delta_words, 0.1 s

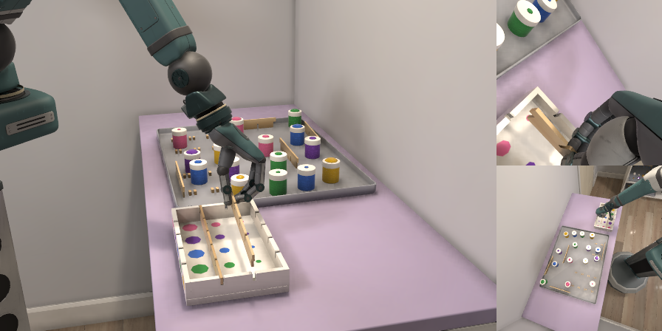R -30 417 897, -17 94 -28, 98 20 8, 0, tips 14 33 125, 20 47 120, 6 48 118. Base. Camera 504, -1 37 93, 100 2 0

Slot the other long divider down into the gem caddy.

R left 1 down 11 away 2 tipnear 1 ccw 1t501508498i500499499m500499499 B500500500
